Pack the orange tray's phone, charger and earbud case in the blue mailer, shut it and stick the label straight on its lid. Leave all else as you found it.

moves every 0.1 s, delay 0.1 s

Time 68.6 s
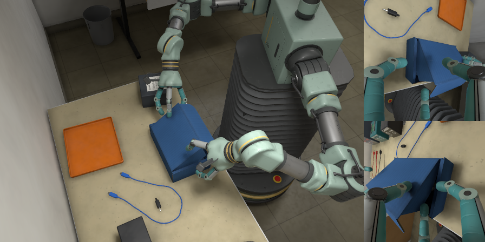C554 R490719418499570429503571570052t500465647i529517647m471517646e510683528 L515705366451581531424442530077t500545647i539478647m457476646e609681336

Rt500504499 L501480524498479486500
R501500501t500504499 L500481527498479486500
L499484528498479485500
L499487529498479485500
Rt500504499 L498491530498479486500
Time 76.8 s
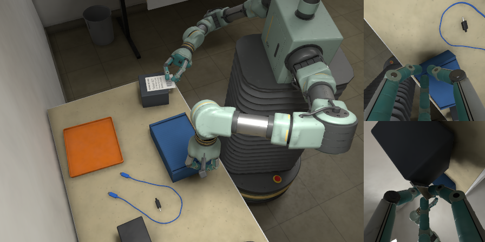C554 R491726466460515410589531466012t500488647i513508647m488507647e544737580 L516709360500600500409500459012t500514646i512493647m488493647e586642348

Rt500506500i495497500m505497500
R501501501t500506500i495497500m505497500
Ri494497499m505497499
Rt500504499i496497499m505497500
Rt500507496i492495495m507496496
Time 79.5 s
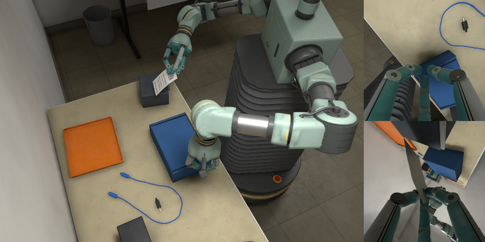C554 R492703452473534410596500471000t500494647i507505647m495503646e523718565 L516709360500600500409500459012t500514646i512493647m488493647e586642347

R513499429500493501500
R513500429500493501500
R513499428499493502500e493494435
R513500428499493501500
R513500430499494501500t500512494i487492492m512493492
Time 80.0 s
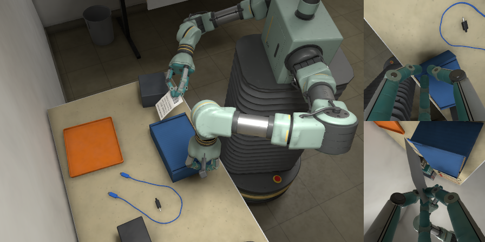C554 R497703424481534408598501480000t500494647i507505647m495503646e517717539 L516709360500600500409500459012t500514646i512493647m488493647e586642348

R512499434500494501500t500513493i485491490m513492491
R511500444500495501500t500514492i484490489m515491490
R509499457500496501500t500515492i483489489m515491489
R506499474t500513493i486491490m513492491
Rt500511494i488492492m511493493
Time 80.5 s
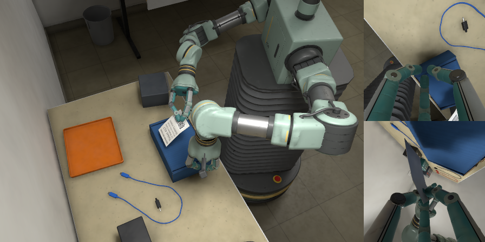C554 R501704398488533406599502488000t500494647i507505647m495504646e518714515 L516709360500600500409500459012t500514646i512493647m488493647e586642348

hold
hold
hold
hold
R502505502 L494500509500497500500
R502511502 L486500519500493500500
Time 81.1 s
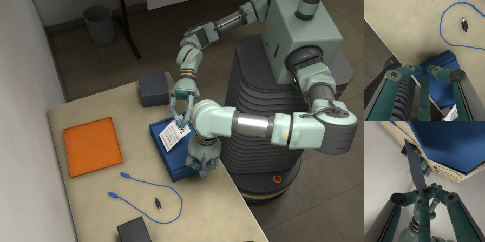C554 R501704396489533406599502489000t500494647i507505647m495504646e518714514 L516709360500600500409500459012t500514646i512493647m488493647e586642348

R502515503 L474501532500488501500
R501515503 L465501542500484501500
R503514503 L459502549500481502500
R505514503 L457504552500480502500e448494529
R508514504 L460509549500481502500e450500528
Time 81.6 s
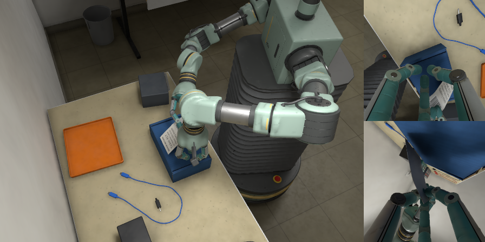C554 R502710396489533406599502489000t500494647i507505647m495504646e520718515 L505710373499600499417499444012t500514646i512493647m488493647e571638356

R510514505 L465515543500484502500e454506525
R511515505 L473524534
R510515505 L480530526
R508516504 L487531518
R506515503 L492527512
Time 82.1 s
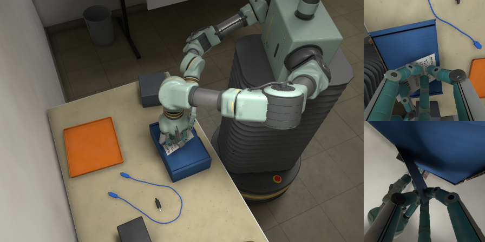C554 R505715398489533406599502489000t500494647i507505647m495504646e522722517 L493717386498600498428497431012t500514646i512493647m488493647e558640363

R504511502 L496521508
L499516505
L500510503500500500500
hold
hold
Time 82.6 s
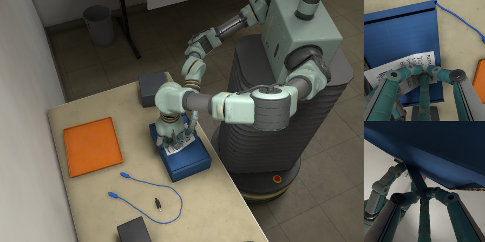C554 R506720398489533406599502489000t500494647i507505647m495504646e524726518 L491725390497600499428497431012t500514646i512494646m488494646e554643364

hold
R501500501502500496500
R501502501504500492500 L501503501i499499500m500499500
R501503501505500488500 Lt500500501
R501505501506500487500 Lm499499501
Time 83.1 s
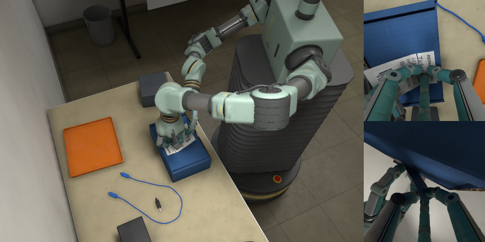C554 R506720398490535407599499489000t500494647i507505647m495504646e523725517 L490725390497600499428497430012t500514646i513494646m488494646e554643364

R500505501506500486500e495488495 Lt500500501i499499501m499499501
R499505501506500487500m510493493
Rt500505496i493495495m506496495
R500500501503500495500t500496499i501500498m497501499
Rt500489499i507503499m491505500
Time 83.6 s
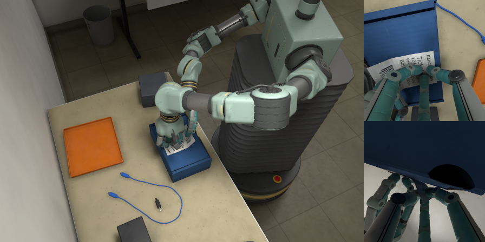C554 R506723398496543410598483488000t500494647i507505647m495504646e522721516 L490725390497600498428497430011t500513647i512493647m488493646e554643364

R500497501t500490500i508504500m491505501
Ri508504500 Lt500501501
R501496502m496502501 Li500499501m498499501
Lt500502501
Lt500502500i501499500
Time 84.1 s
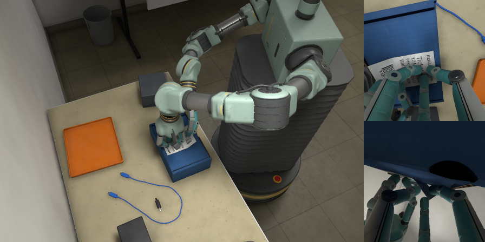C554 R506722398497544410597482488019t500483646i516509646m485509647e521720515 L490725390497600499428497430011t500513647i512493647m488493647e554643364

hold
Lt500502500
R502498502 Lt500502501
R503499502i500502501 Lm498499501
Lt500502501
R503499502
R503499502i499502500 Lm497499501
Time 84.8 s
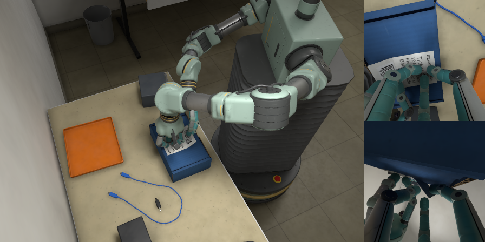C554 R506722398497544410598482488020t500483646i517509647m485509647e521720516 L490725390497600499428497430011t500514646i512493646m489493646e554643364

R504499502i499502500
R507498504 Li500498501
R510498506i500499500
R514497508
R515495510 Lt500503502m497499502
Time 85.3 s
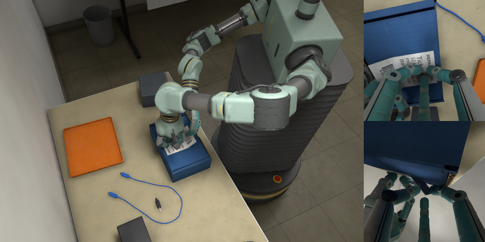C554 R508722399497544410598482488020t500483646i516510647m485509647e521721517 L490725390497600499428497430011t500514646i512493646m488493646e554643364

R514488516 L504502501
R512480523t500495500i503501500m496502500 L506501502t500508502i504495502m493497502
R510475529t500487500i510506500m489506500 L510501504t500518501i513491501m484491501
R508474532 L513501505t500522500i517489500m481489500
R507475533 L516501506t500520500i518490500m482489500
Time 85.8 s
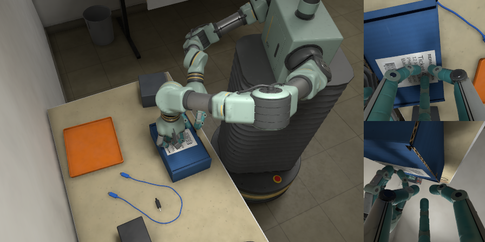C554 R512718405497544410597482488027t500478647i518511647m482511647e520720522 L491725390497600499428497431020t500519647i514491647m484492647e554643364

R505477533 L519501507t500513499i514492499m487492499
R504479534 L521501508t500504500i504499500m497497500
R503480535 L522501509t500485497i485510496m517508496e508502493
R503482533 L521500510t500471491i468519486m533518486
R502484529 L519500509t500463484i460523474m541523474
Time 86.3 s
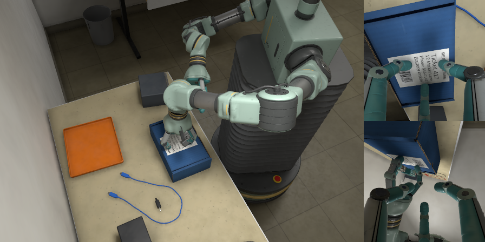C554 R514709418497544410598482488044t500470647i526515647m474515647e517717532 L497725393497600499428497430051t500535646i527484646m471484646e558642362

R501489520 L513500506t500475487i472516480m529517480
Lt500517508i520488510m481488510
L504500502m481487511
R501498502 Li519487510
Lt500508502
